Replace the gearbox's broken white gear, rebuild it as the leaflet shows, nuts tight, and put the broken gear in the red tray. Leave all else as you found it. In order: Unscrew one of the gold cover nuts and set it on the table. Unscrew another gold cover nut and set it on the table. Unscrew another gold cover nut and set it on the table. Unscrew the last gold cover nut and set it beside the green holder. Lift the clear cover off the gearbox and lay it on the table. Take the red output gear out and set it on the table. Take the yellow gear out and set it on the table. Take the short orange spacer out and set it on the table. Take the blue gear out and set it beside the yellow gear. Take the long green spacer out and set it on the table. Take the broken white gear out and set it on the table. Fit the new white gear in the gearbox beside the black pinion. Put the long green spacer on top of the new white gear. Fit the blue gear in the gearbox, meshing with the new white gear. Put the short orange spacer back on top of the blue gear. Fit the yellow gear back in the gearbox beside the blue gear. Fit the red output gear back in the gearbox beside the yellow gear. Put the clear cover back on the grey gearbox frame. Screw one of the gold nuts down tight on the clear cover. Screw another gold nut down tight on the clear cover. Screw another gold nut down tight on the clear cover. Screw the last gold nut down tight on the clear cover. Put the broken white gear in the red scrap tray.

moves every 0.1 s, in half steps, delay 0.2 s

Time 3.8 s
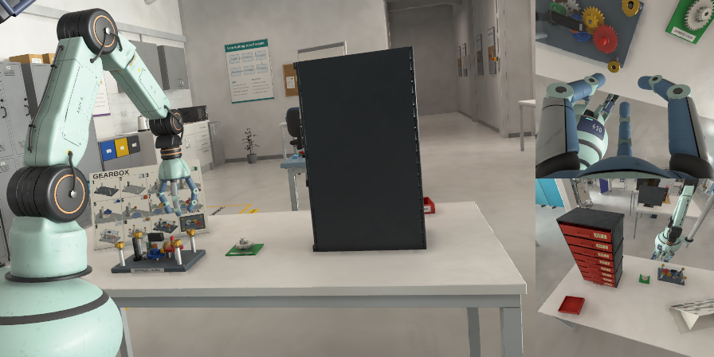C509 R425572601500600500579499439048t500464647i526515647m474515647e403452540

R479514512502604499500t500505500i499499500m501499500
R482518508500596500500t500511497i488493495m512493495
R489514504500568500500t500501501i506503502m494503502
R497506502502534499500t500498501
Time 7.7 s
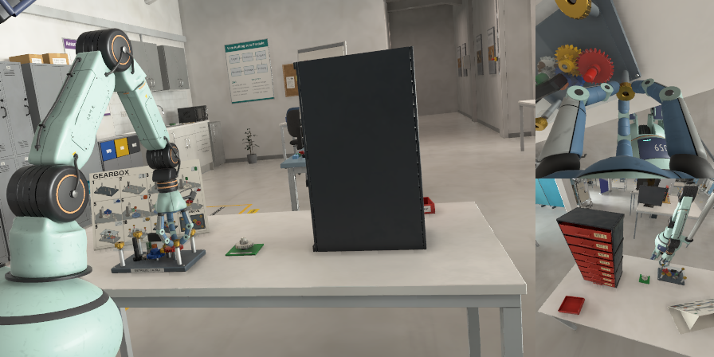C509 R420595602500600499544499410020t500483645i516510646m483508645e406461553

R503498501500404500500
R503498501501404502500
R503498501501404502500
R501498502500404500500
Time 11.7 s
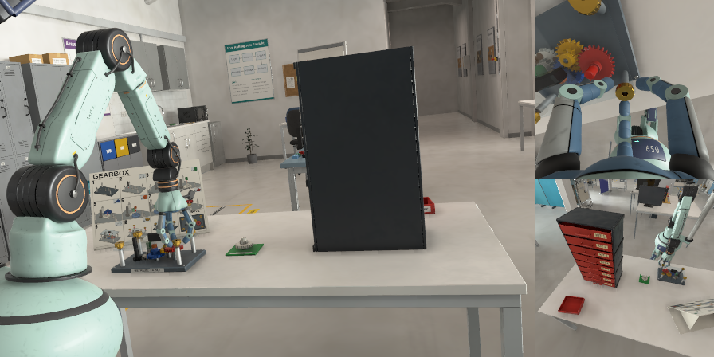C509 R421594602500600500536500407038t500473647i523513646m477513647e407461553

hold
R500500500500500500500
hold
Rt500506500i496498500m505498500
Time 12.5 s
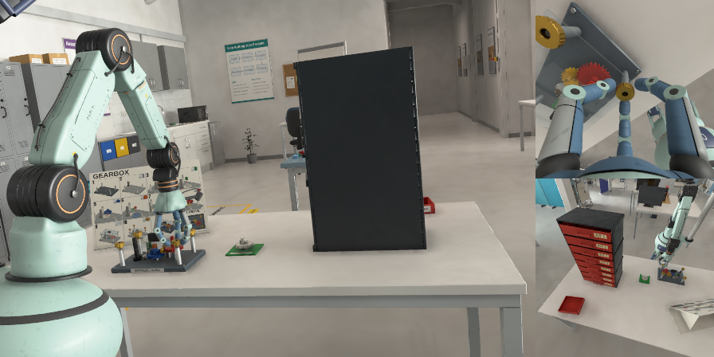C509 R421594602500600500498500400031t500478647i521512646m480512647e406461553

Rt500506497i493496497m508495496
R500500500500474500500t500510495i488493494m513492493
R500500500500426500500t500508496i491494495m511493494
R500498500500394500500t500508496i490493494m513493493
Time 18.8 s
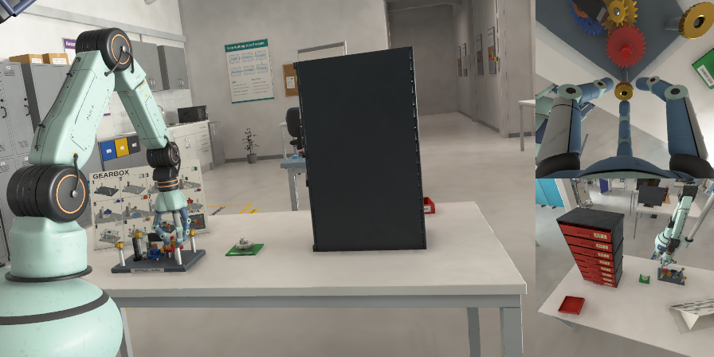C509 R421594602500600500598500482038t500473646i523514647m477513647e406461553

R500500500500616500500
R500500500500616500500
R500500500501616497500
R500500500499590498500
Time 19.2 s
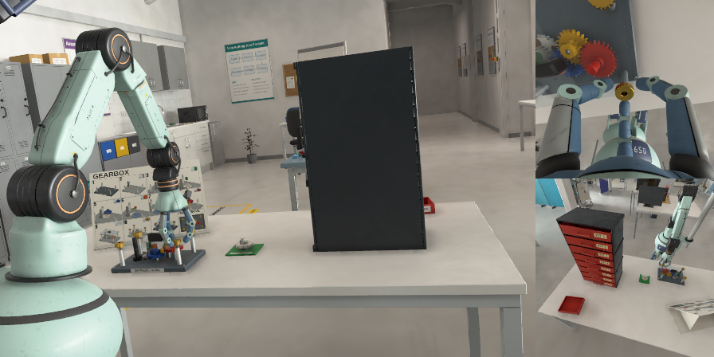C509 R421594602500600500548500412038t500473646i523514647m477513647e406461553

R498500501500542500500
R500500500
hold
hold
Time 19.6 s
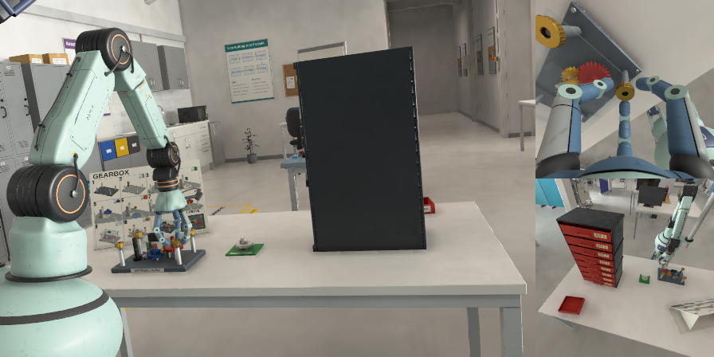C509 R421594602500600500498500400038t500473646i523514647m477513647e406461553

Rt500504501i496497500m504498500
hold
Rt500504500i495497500m504498500
Rt500505500i496498500m504497500
Rt500504499i496498499m503498499
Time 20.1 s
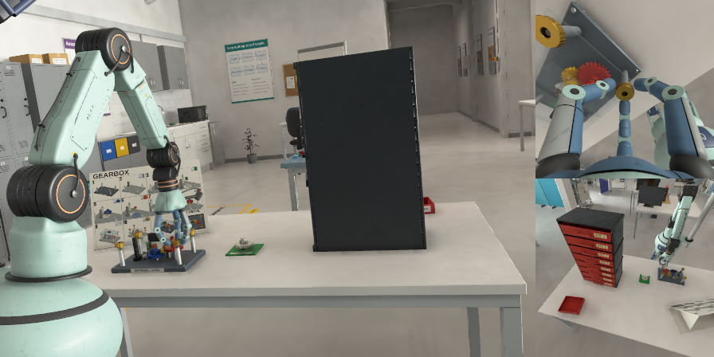C509 R421594602500600500498500400031t500477647i520511647m480512647e406461553

Rt500508497i491495496m510495496
Rt500512495i485491492m515491492
Rt500510495i488493493m513493493
R500500500500474500500t500509496m512493494
R500500500500426500500
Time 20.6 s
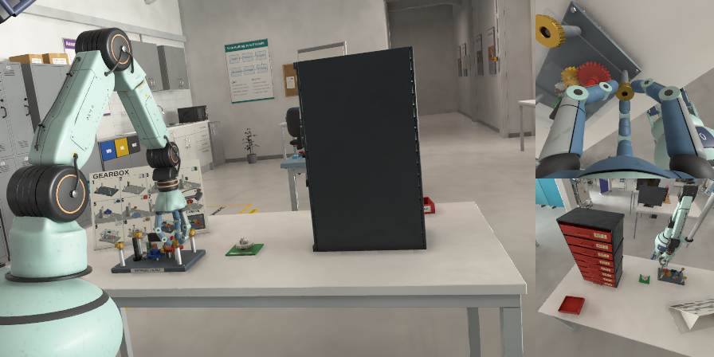C509 R421594602500600500499500400022t500481646i516509646m483510646e406461553

R500498500500394500500i489493494m512494494
R500498500500386500500t500510496i487492493m515494493
R500498500498384501500t500511495i486491492m517493492
R500498500498384501500t500513493i484490490m518492490
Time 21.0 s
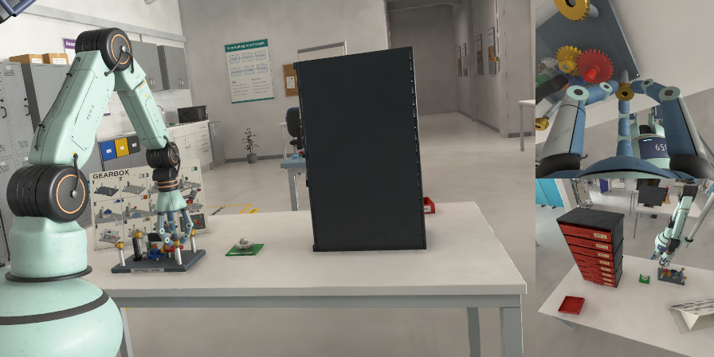C509 R421594602500600500545500411021t500482646i515509646m483509646e406461553

R502500499501384502500
R502498499501384502500t500513494
R501498502500384500500i484490491
R501498502500384500500
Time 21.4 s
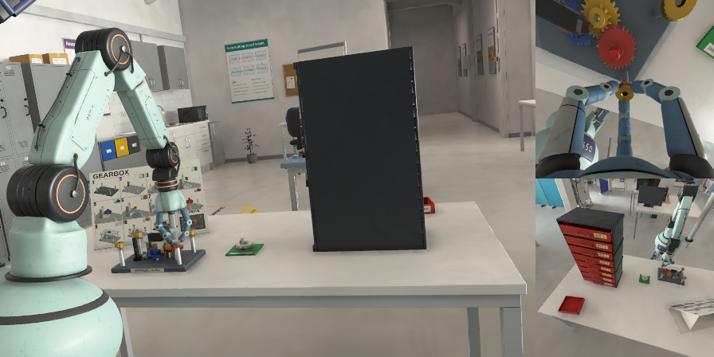C509 R420594602500600500599500490021t500482645i515509645m483508645e406461553

R501498502498384501500
R501498502498384501500
R501498502500384500500
R501498502500384500500
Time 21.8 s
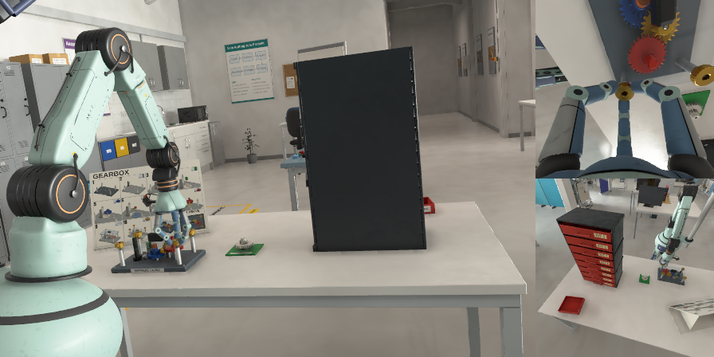C509 R420594602500600500578500562021t500481646i515509645m483508645e406461553

R501498502500384500500
R501498502500382500500
R501498502500382500500m518494491
R501498502498384501500
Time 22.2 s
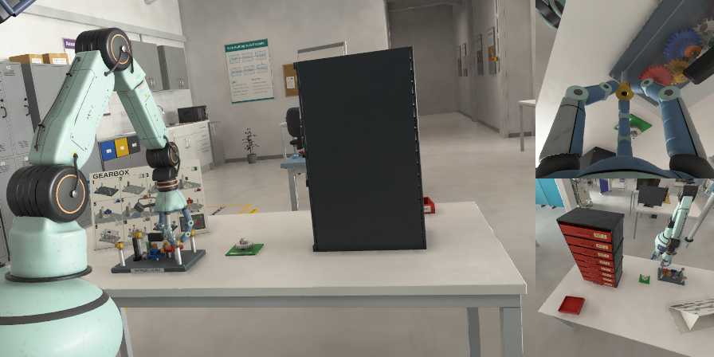C509 R420594602500600500489500599021t500481646i516509645m483508645e406461553

R501498502498384501500
R501498502501384502500
R501498502501384502500
R500498500500384500500
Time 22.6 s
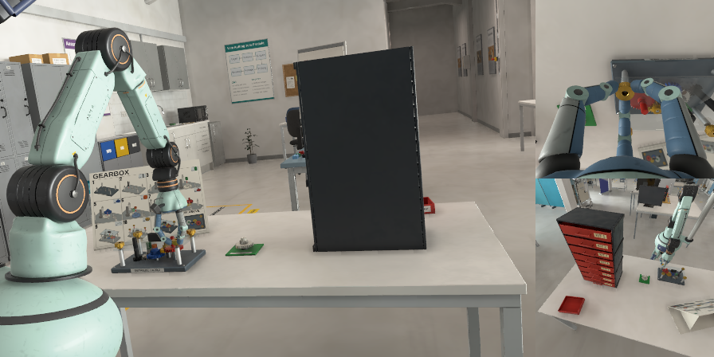C509 R421594602500600500416500554021t500482646i516509646m484509645e406461553

R500498500500382500500
R500498500500382500500
R500498500500384500500
R500498500500384500500
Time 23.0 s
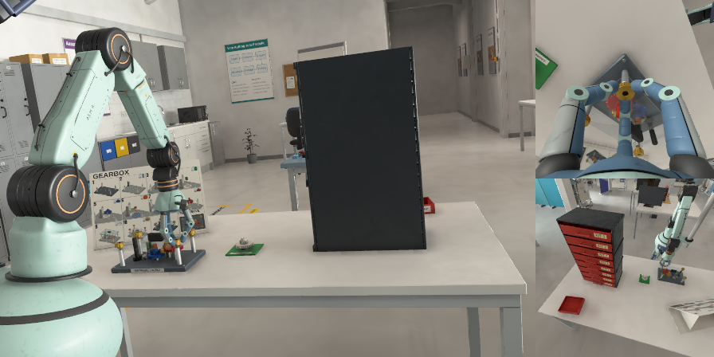C509 R421594602500600500402500479021t500482646i516509646m484510645e406461553

R500498500500410500500
R500498500500458500500
Rt500510495i485491492m514493493
Rt500508497i488493494m511495495
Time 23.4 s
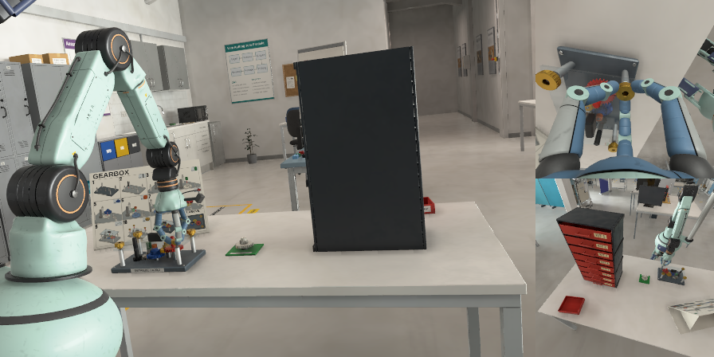C509 R421594602500600500448500415021t500482646i516509646m484510646e406461553

hold
Rt500508496
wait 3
Rt500504498i494496497m506497497
Rt500500501i499500500m501500500
Rt500498500i502501500m498501500
Rt500496500i503502500m497502500
Rt500494500i506503500m495503500
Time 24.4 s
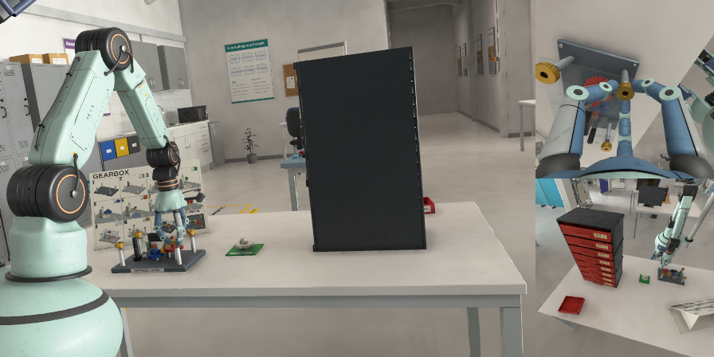C509 R421594602500600500451500413024t500481646i517510646m483510646e406461553

Rt500494500i505503500m495503500
Rm497502500
Rt500498500
R499500498500526500500
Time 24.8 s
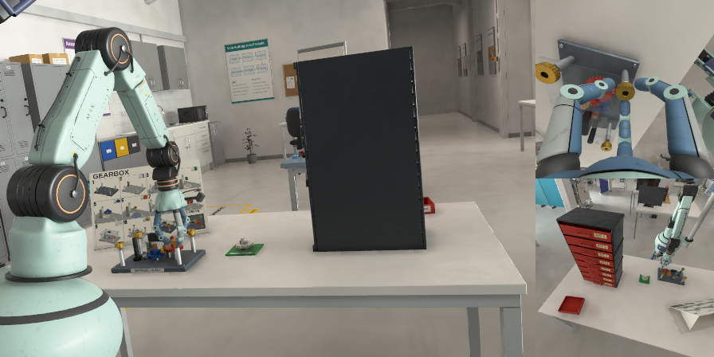C509 R421594602500600500451500413036t500474646i522513646m478513646e406461553

R499500498500574500500
R500500500500606500500
R500500500500614500500
R500500500500616500500
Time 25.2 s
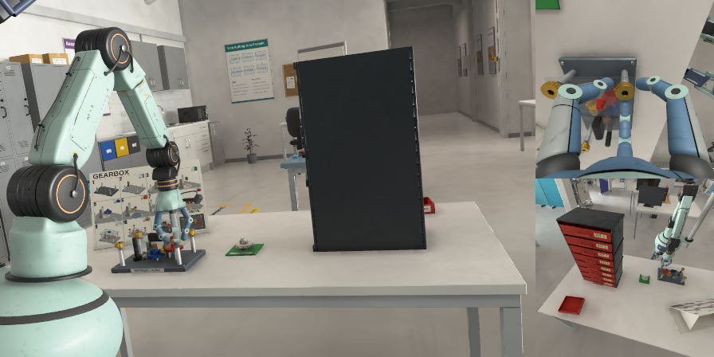C509 R421594602500600500416500445038t500473646i523513646m477514646e406460552

R500500500500616500500
R500500500499616498500
R500500500499616498500
R500500500502616499500
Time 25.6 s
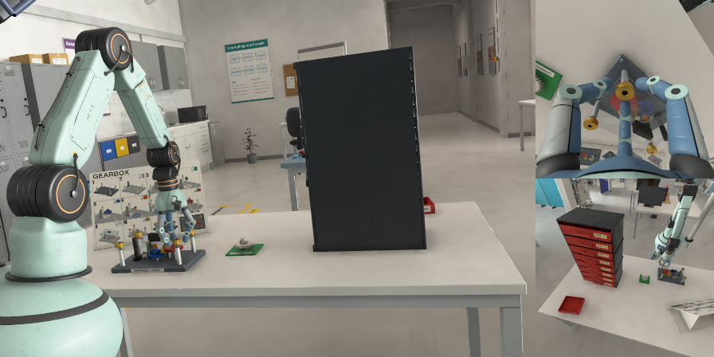C509 R421594602500600500402500520038t500473646i523513646m477514646e406460552

R500500500502618499500
R500500500500616500500
R501500502500616500500
R500500500500616500500
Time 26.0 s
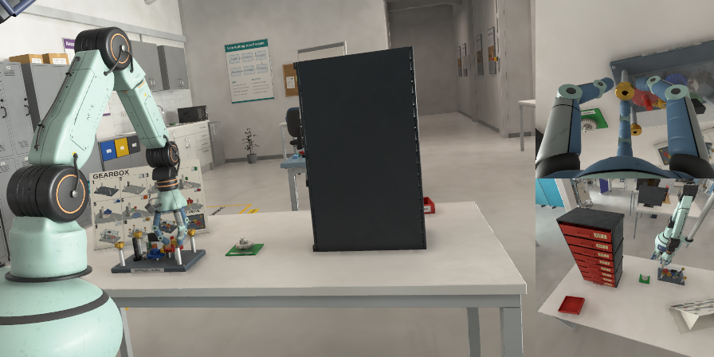C509 R420594602500600500464500593038t500473646i523513646m477514646e406460552

R500500500500614500500
R500500500500616500500
R500500500502618499500
R500500500502616499500
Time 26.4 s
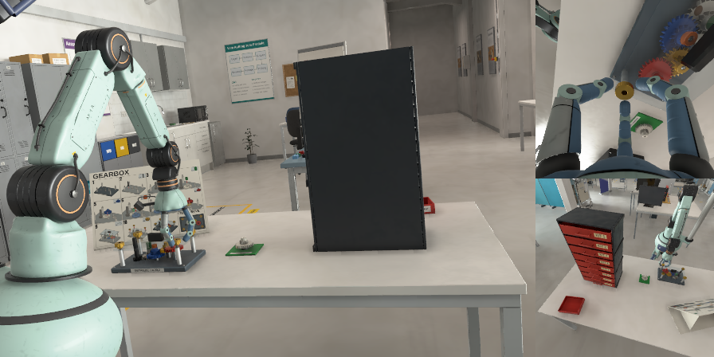C509 R421594602500600500550500587038t500473646i523513646m477514646e406461553

R500500500500616500500
R500500500500616500500
R500500500500616500500
R500500500500616500500
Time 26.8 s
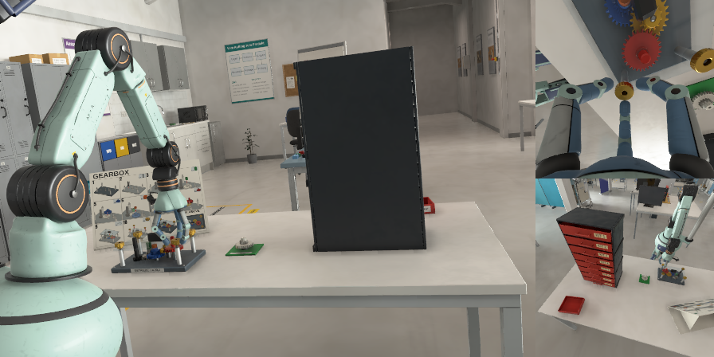C509 R421594602500600500596500526038t500473646i523513646m477514646e406461552

R500500500499616498500
R500500500501616497500
R500500500502616499500
R500500500500616500500
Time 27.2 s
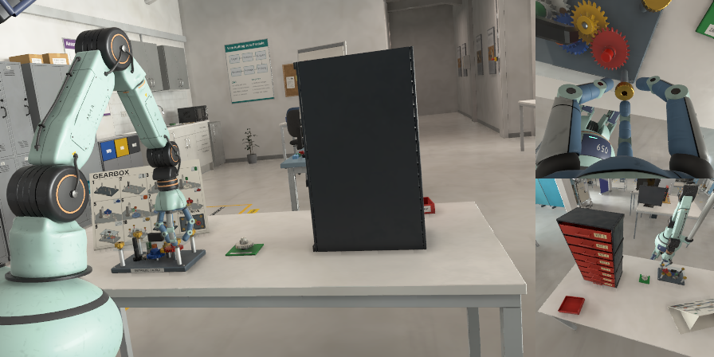C509 R421594602500600500574500433038t500473646i523513646m477514646e406461552

R500500500500618500500
R500500500500590500500
R500500500500542500500
R500500500
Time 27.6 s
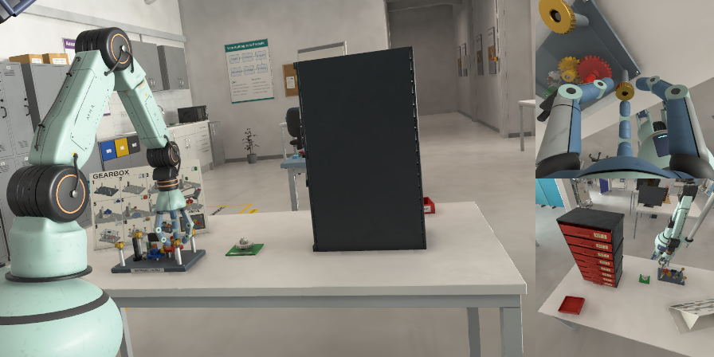C509 R421594602500600500503500400038t500473646i523513646m477514646e406461552

hold
hold
Rt500504500i496498500m503498500
hold
Rt500504500i496498500m503498500
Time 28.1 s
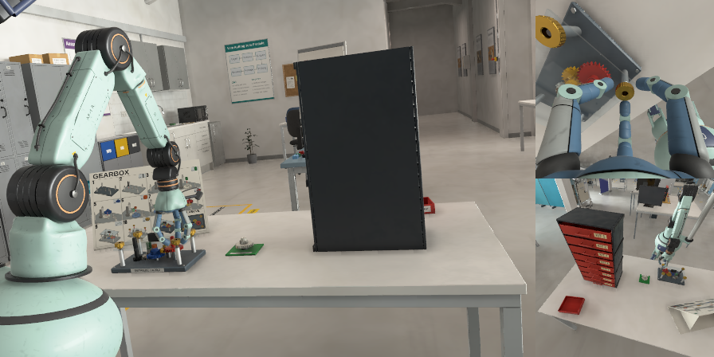C509 R421594602500600500498500400038t500473646i523513646m477514646e406461552

Rt500504500i496498500m503498500
Rt500504500i496498500m503498500
Rt500501500i500499500m501499500
Rt500503499i495497498m505497498
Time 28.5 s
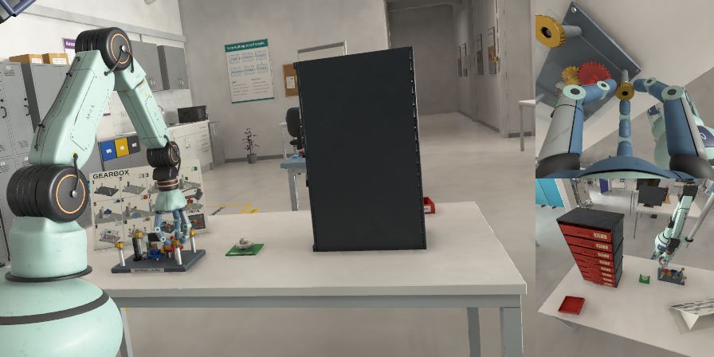C509 R421594602500600500498500400028t500478646i519511646m480512646e406461552

Rt500507497i490494495m509495496
R500500500500474500500t500506497i492495496m507495496
R500500500500426500500t500506497i491495495m508495496
R500498500500394500500t500508497i490494495m511495495
R500498500500386500500t500509496i488493494m513494494
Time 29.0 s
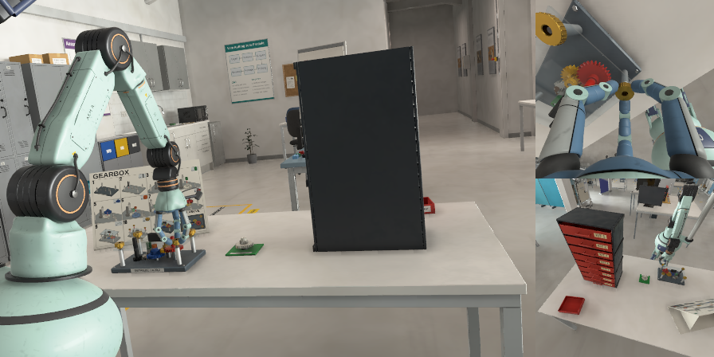C509 R421594602500600500506500400022t500481646i516509646m483509646e406461552

R500498500500384500500t500511495i487492493m515493493
R499498498500382500500t500512494i485491491m516492491
R499498498500384500500t500513494i484491491m517492491
R502498499498382501500
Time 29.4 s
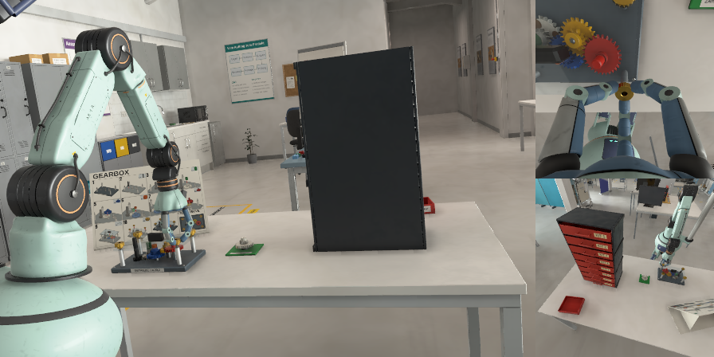C509 R421594602500600500585500447021t500481645i515509645m483509645e406460552

R502498499498382501500
R502498499500384500500
R502498499500384500500
R502498499498384501500
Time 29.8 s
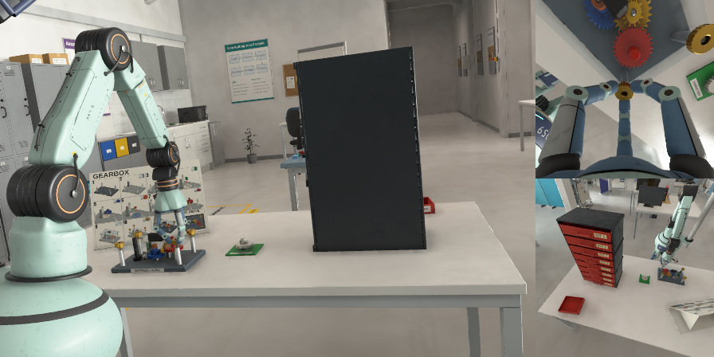C509 R420594602500600500597500523021t500482645i516508645m484509645e406461553

R502498499498384501500
R502498499500384500500
R503498501500384500500
R503498501498384501500
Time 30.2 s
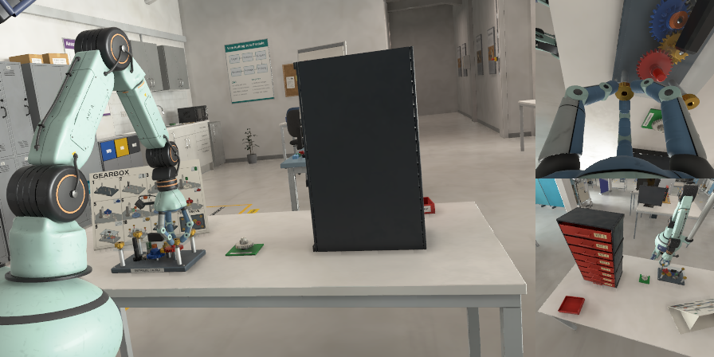C509 R420594602500600500543500590021t500482645i516508645m484509645e406460552

R503498501498384501500
R503498501500384500500
R503498501501384502500
R501498502500384500500
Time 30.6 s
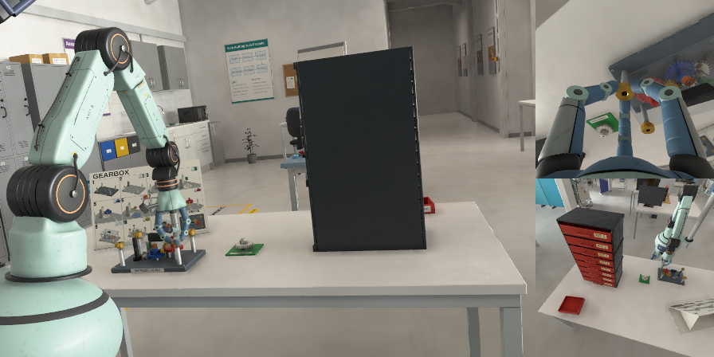C509 R420594601500600499457501590021t500482645i516508645m484509645e406460552

R501498502500384500500
R501496502500384500500
R501496502500382500500
R500496500500384500500m515490491
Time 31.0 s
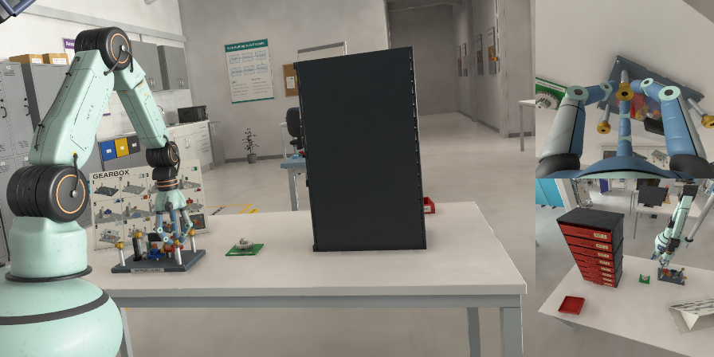C509 R421593601500600500401500513021t500482645i516508645m484510645e406460552

R500496500498384501500
R500498500498384501500
R500498500500410500500
R500498500500458500500
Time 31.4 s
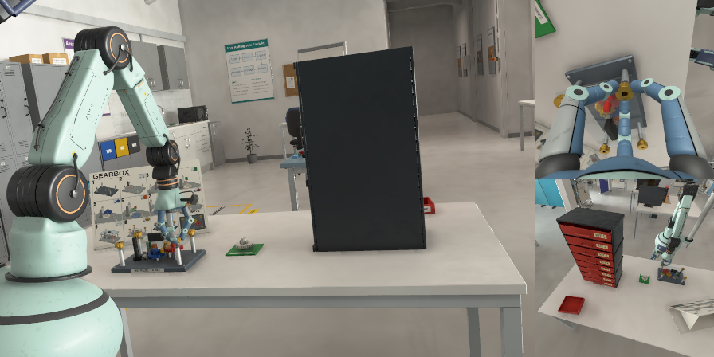C509 R421593602500600499428500431021t500482645i516509645m484509645e406460552

R500500500500490500500
hold
hold
R500492500
